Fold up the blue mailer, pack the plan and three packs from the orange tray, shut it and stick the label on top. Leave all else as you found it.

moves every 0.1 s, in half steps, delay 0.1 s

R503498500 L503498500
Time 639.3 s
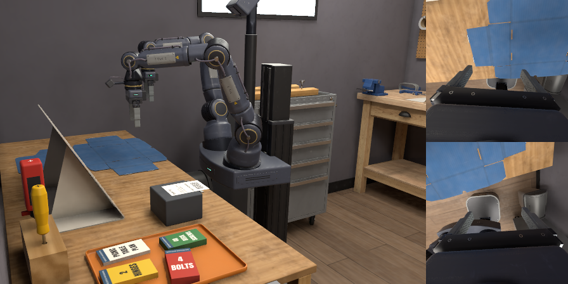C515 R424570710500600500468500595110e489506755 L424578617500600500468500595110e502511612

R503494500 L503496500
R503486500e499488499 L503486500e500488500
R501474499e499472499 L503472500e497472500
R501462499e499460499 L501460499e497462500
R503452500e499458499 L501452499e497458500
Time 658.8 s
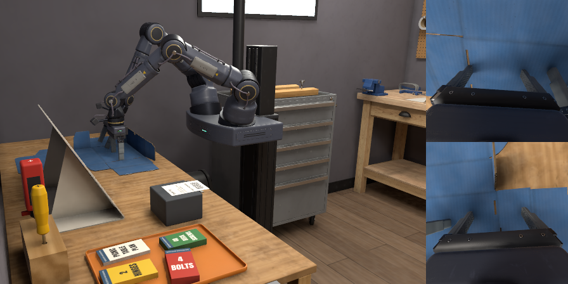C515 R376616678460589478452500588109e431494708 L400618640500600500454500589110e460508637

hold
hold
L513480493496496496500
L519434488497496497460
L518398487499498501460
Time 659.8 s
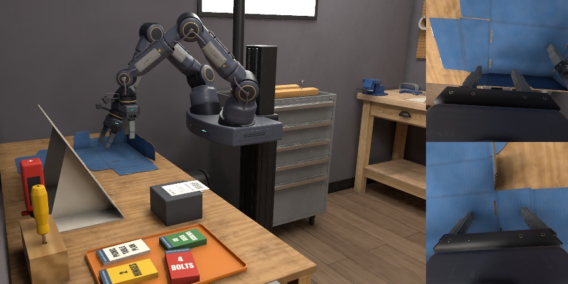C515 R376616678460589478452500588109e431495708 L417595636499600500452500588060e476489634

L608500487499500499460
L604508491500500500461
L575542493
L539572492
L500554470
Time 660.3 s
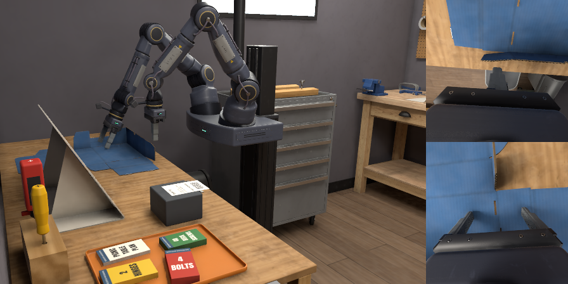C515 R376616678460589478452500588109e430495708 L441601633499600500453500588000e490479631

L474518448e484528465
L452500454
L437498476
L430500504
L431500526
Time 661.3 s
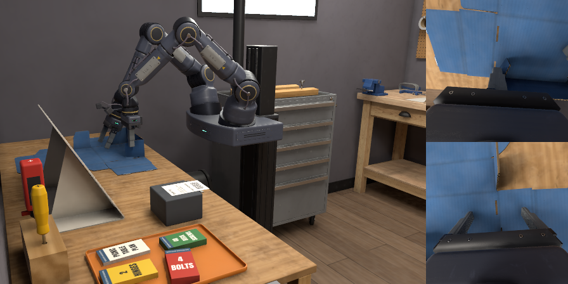C515 R376616678460589478452500588109e431495708 L417606636500600500452500588000e473493631

L528500566
L524498541
L505500512
L474500478501500504500
L443500447501500510500
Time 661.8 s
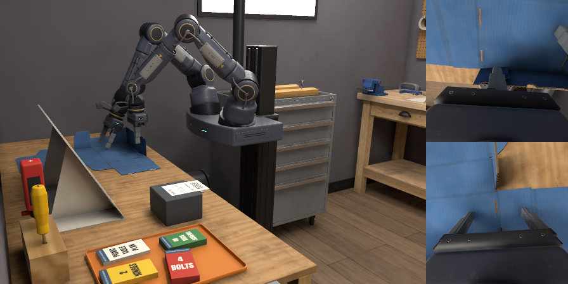C515 R376616678460589478451500587109e431495708 L420606647499600500452500588000e473490639

L425500433502500511500
L426502435502500511540
L438504424502500514540
L454508412501500513540
L464514405500500508540
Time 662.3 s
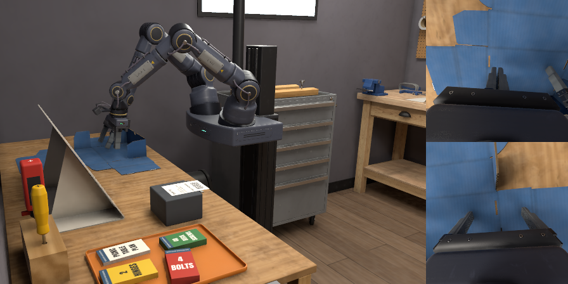C515 R376616678460589478451500587109e431494708 L401606627488599502453493588010e470498629

L471520407500500506533
L475522408500500503500
L481520417
L487514444
L494504479
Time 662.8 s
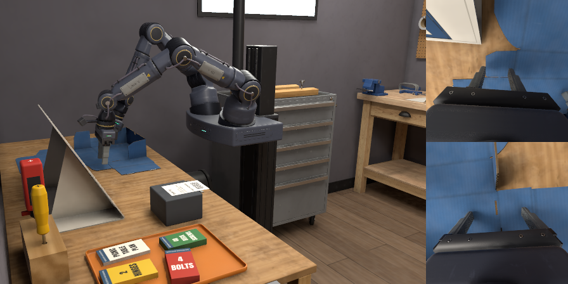C515 R376616678460589478451500587109e431494708 L394612602485599502453491588051e468511617

L499500496
hold
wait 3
L500500503
hold
L499500501
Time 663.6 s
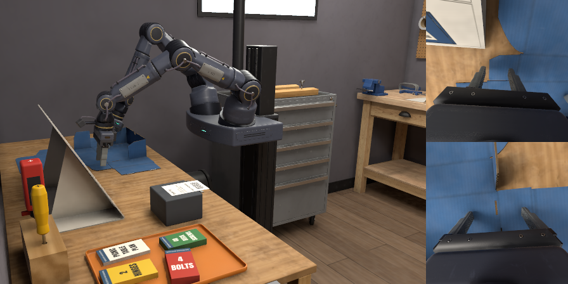C515 R376616678460589478451500587109e431494708 L394612601485599502453491588051e468513615

hold
hold
L507516507500498500500
L511532509500496500500
L508526509
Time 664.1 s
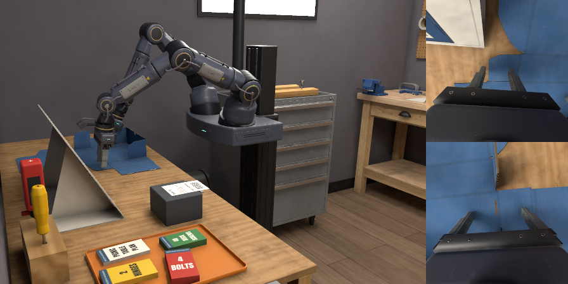C515 R376616678460589478451500587109e431494708 L395615602485599502452491587051e467514616

L503512506
L495504510
L494504514
L492502515
L494502514
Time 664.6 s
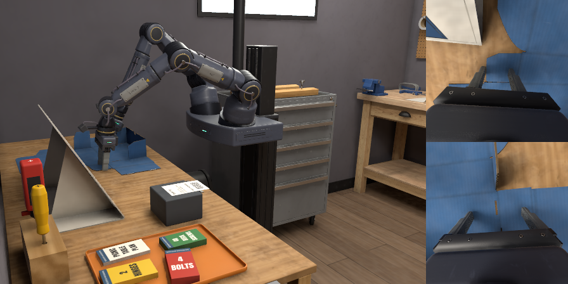C515 R376616678460589478451500587109e430495708 L395617604485599501451492587051e466515617

L494496511
L495490513
L492478515
L491466519
L489456526
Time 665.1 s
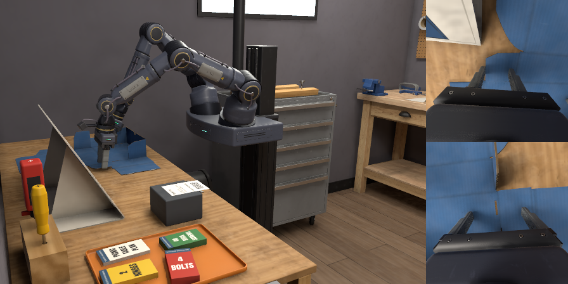C515 R376616678460589478452500588109e430494708 L394615604486599500451493587052e466514618

L484450536
L477452549
L471456560
L465470571
L462488576
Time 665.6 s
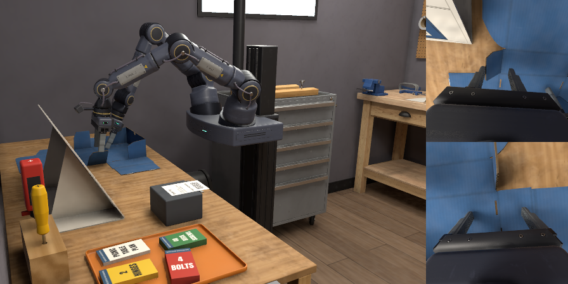C515 R376616678460589478452500588109e430495708 L389600612486599499451494587052e467507623

L462508576
L463528572
L469550561
L478566547
L483572532
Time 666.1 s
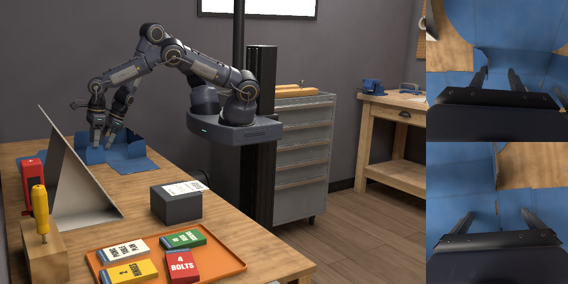C515 R376616678460589478452500588109e431495708 L380605630486599501452493587051e459512633

L488560522
L497538511
L500506500
L501470483
L506440459499500499495
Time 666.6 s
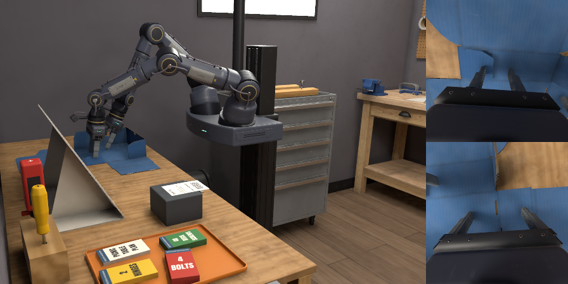C515 R376616678460589478452500588109e431495708 L378614633486599501452492587051e455520636

L518444416495500491500
L530472388491498484500
L526492416493498487500
L516498461497500494495
L507498490
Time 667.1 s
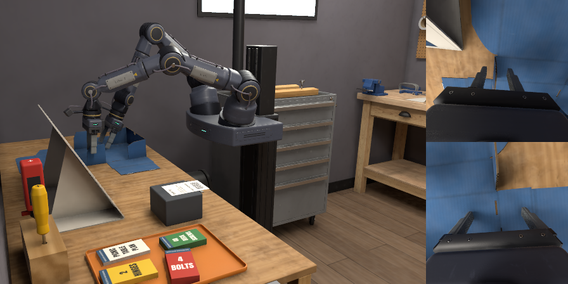C515 R376616678460589478452500588109e431494708 L383605613494600497451499587040e458519629

L501498499499500501495
hold
L500500503499500499495
hold
L501500501500500500495
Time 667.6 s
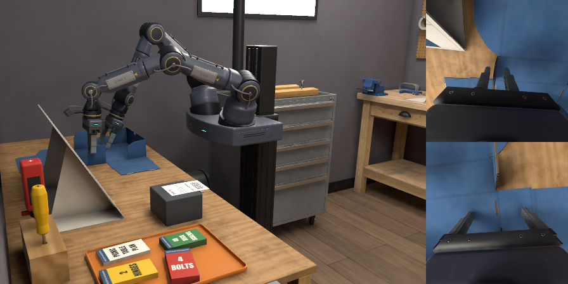C515 R376616678460589478452500588109e431494708 L383605612494600496451500587030e459519628

hold
L501498501500500500495
hold
L500498500500500500495
L500500500
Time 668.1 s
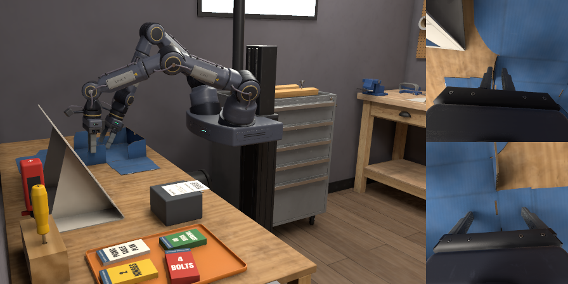C515 R376616678460589478452500588109e431494708 L383605612494600496451500587015e459519628

L501500501500500500495
hold
L500498500500500500497
hold
L501500501500500500497
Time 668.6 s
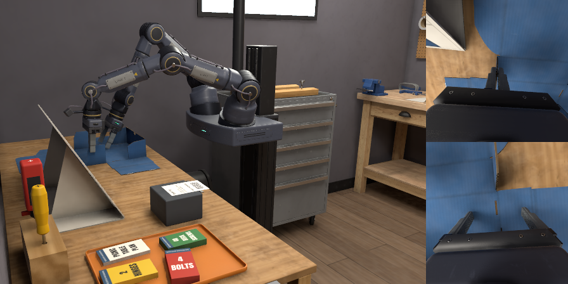C515 R376616678460589478452500588109e431494708 L383605612494600496451500587005e458519628

hold
L501500501500500503500e505496493
L506494503494500511500e516468494
L510490507488500519500
L515488511483500529504
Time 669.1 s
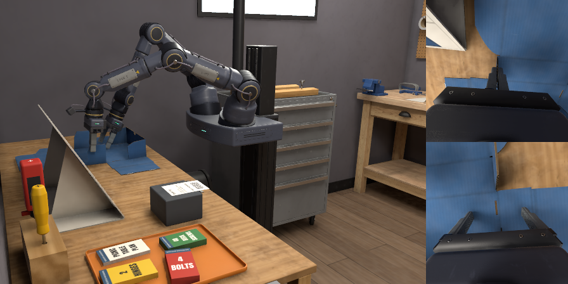C515 R376616678460589478452500588109e431494708 L384604613488599493451500587002e460516628

L521486511482500533500
L525486515480500535500
L526488517480500535500
L528490518480500535500
L529496520482500533500
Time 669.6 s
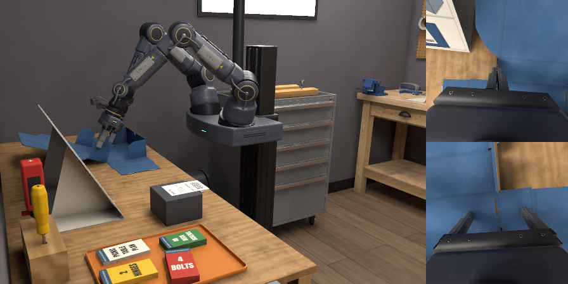C515 R376616678460589478451500587109e431494708 L388600615456586475450500587002e468495639

L529500520483500532500
L529504520483500529500
L530506518489500515500
L532514520502500496500
L536522521512500481500
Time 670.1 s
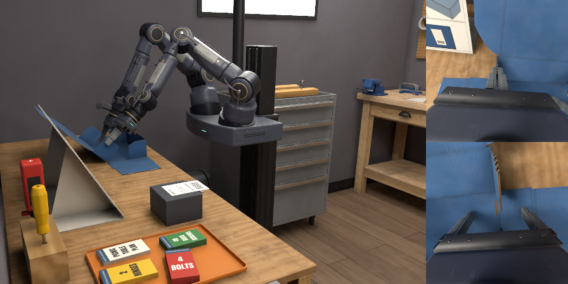C515 R376616678460589478451500587109e431495708 L395599619436567463450500587003e465501682

L541528524517502471504
L537532523518500467500
L536536521517502465500
L532536520517502471500
L526534517515502475500
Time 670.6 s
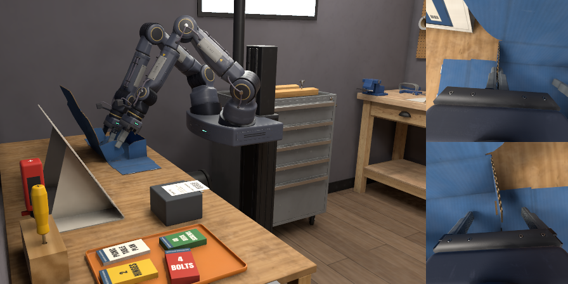C515 R376616678460589478451500587109e431495708 L404604624453584472450500587003e470490664

L515530511
L504528504505502493500
L500526503
hold
hold
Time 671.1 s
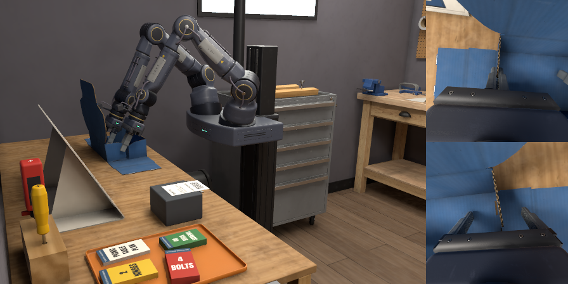C515 R376616678460589478451500587109e431495708 L408608626459588477450500587003e470490654

hold
R501510501500502500460 L492514497500502497490
R503500500500502500460 L492516497
R503498500500500503460 L494514497
L501512499
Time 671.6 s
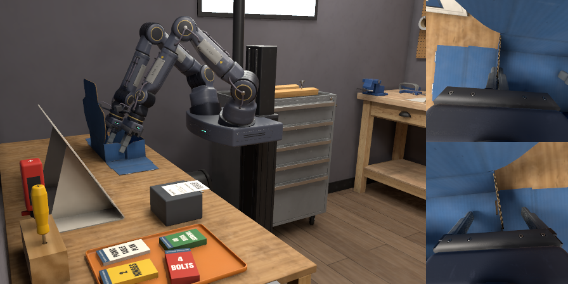C515 R376616678460589478452500588109e431494708 L407609626460588477451500587003e470490654

R503500500500500500460
R501500499500500500460
R500500500500500500460
R500500500500500500460
R500500500499500501460
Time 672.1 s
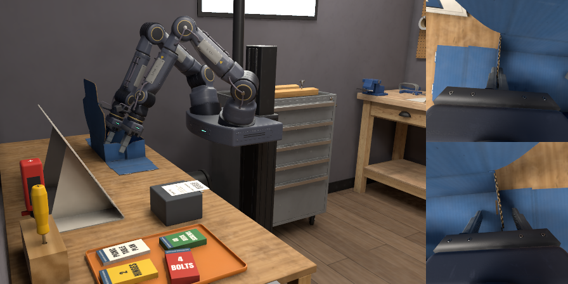C515 R376616678460589478452500588060e431494708 L407609626459588477451500587002e470490654

R501500499499500501460
R503500500500500500462
hold
hold
hold
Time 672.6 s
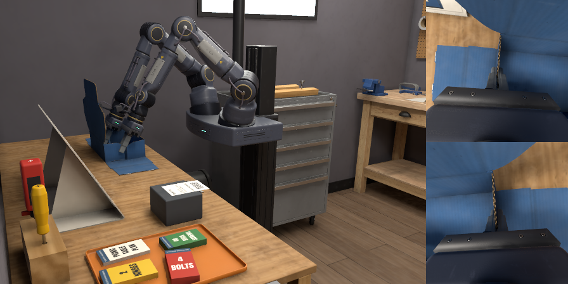C515 R376616678460589478452500588003e431494708 L407609626459588477451500587002e470490654

R502510496
R502518496 L503512500503500497522
R502520496
hold
hold
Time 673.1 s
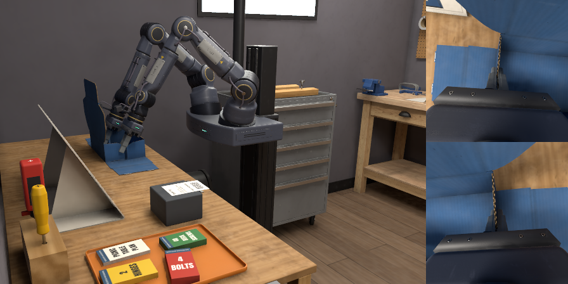C515 R376616678459589478453500588002e431495707 L407609626459588477451500587005e469491653

L501510499500500497500
L501506499
L503500500
L504472499
L506440500
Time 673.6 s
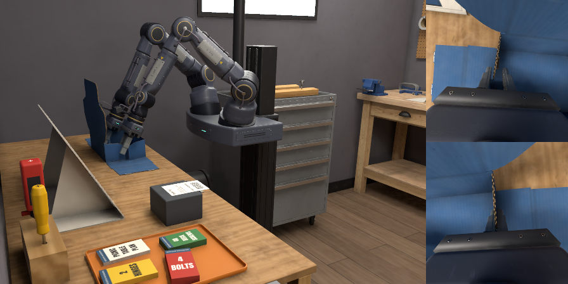C515 R376616678459589478452500588002e431495707 L407609626460589478451500587024e469491653

L506424500
L510430496501500499476
L534452474505500490500
R503520497 L559478451509498481500
L566502436512498478500
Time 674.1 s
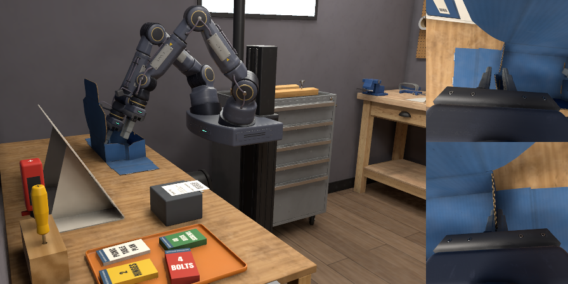C515 R376616678459589478452500588002e431495707 L413593623465591479451500587024e483480643

L564516430512500478500
L552534433512500478500
L542548434511500476500
L539556434511500476500
L538554435511500479500
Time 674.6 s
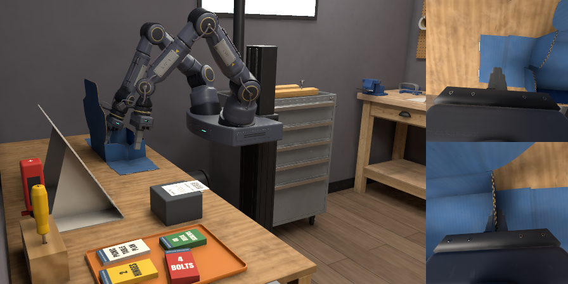C515 R376616678459589478452500588002e431495707 L428601604485598490451501587000e489485621

L539552434511498479500
L533546442511498482500
L523532463506500489500
L511514485502500496500
hold
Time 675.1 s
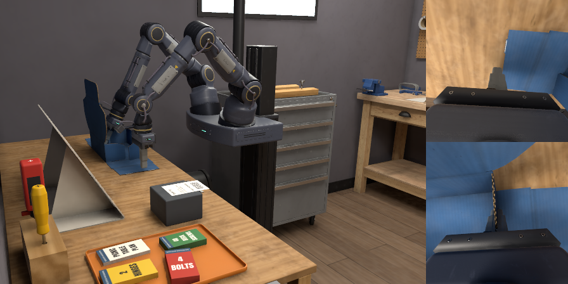C515 R376616678459589478452500588002e431495707 L436613590500600499450501587000e487497608

L501500499499500499500
hold
hold
L493514498500502500500
L486528494500504500500
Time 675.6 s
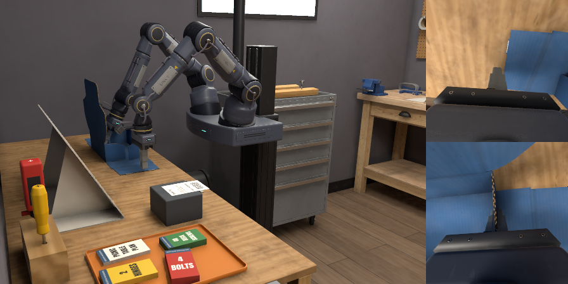C515 R376616678459589478452500588002e431495707 L436613590501600498450502587000e486497608

L489526497
L494514505
L495504510
L494502514
L492500515
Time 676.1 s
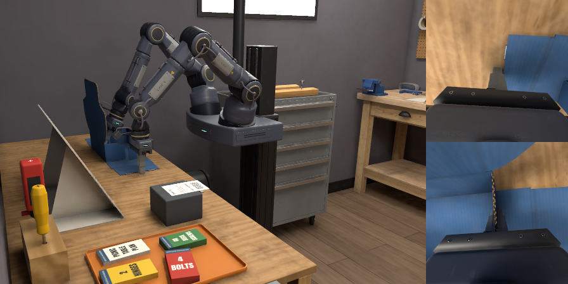C515 R376616678459589478452500588002e431495707 L434618590501600498452502588000e483501607

L494500514
L495494510
L494486511
L494476511503500503500
L494470514507502505500e522486491
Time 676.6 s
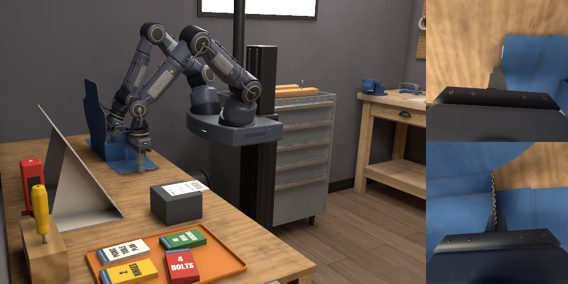C515 R376616678459589478452500588002e431495707 L433617591501600498451503587000e482501609

L491464517511502506500e529486484
L491462519517500509500
L486460526526500514500
L482460533535500520500
L477462543544500524500
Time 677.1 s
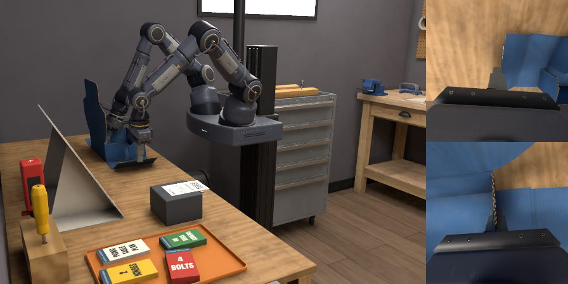C515 R376616678459589478452500588002e431495707 L431607594493599513452486587000e490497604

L472466553550500527500
L469476561551502529500
L465484568554502529500
L466500567551500526500
L472516556543500523500
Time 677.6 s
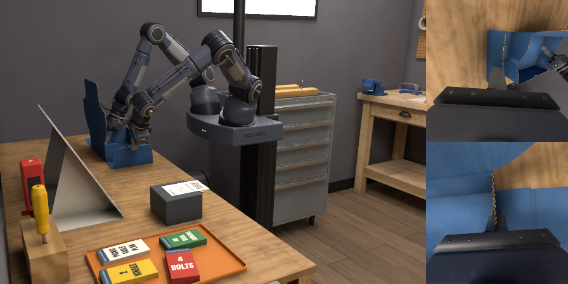C515 R376616678459589478452500588002e431495707 L423600609471579554463438569000e502506591

L495536513518500511500
L518556470493500495500
L517560468485500492500
L509556486485500492500
L504536496489500494500
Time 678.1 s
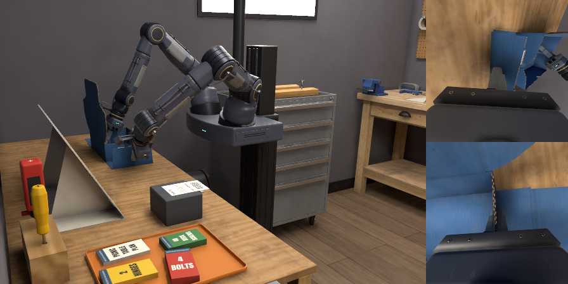C515 R376616678459589478452500588002e431495707 L424612608468574559465433565000e502518585

L501516501
hold
hold
hold
hold
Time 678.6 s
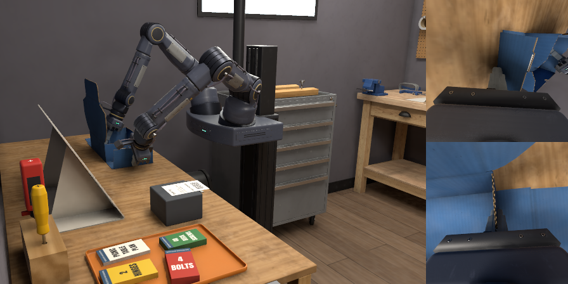C515 R376616678459589478452500588002e431495707 L424615607469576556463436567000e500519585

L495488510
L492474518
L489458524
L486446529500500500540
L483446535
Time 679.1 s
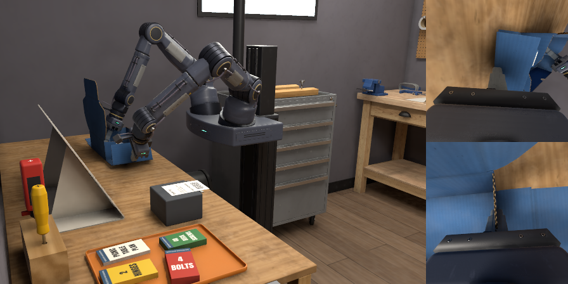C515 R376616678460589476452502588002e430494709 L423609610469577556463436568000e500515587

L482452536
L480462537
L477468543501500501500
L477482546
L475490550
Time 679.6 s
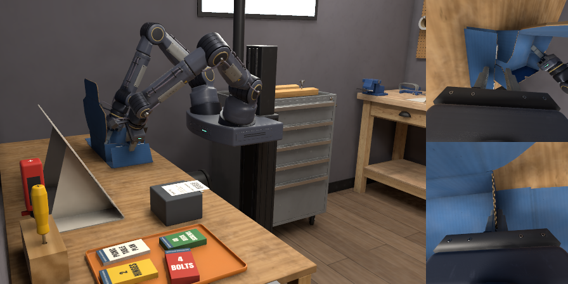C515 R376616678459589478453500588002e432495707 L417599619469577556463436567040e498508592

L472498553
L472506553496500498500
L480512543472500485500
L491516522447500472500
L488518505431496479500
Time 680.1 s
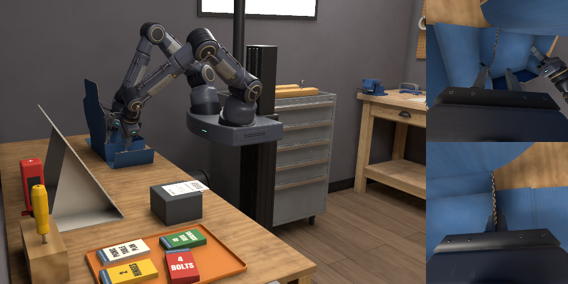C515 R376616678459589478453500588002e431495707 L411601632476586545459449575040e489504600

L483524491425494493500
L481532479430492507500
L480540472440492517460
L480540472456494527500
L483532475475498529500
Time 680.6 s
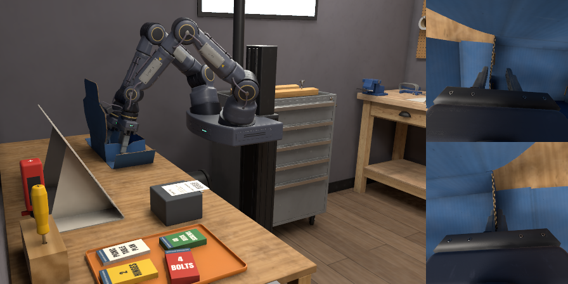C515 R376616678459589478453500588002e432495707 L406610628473596487452498588040e472492637

L491518481488500519500
L499506490495500507500
L503500494
hold
L503498500
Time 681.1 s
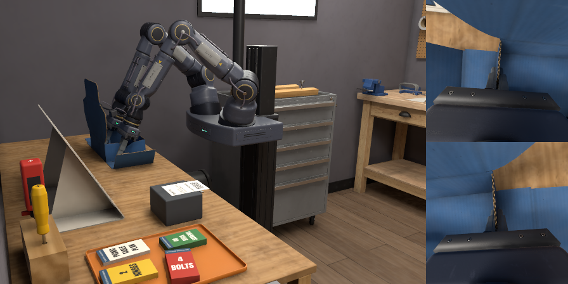C515 R376616678459589478453500588002e432495707 L405613624463591480452500588003e467494649

hold
L503496500
hold
L501496501
L500496503
hold
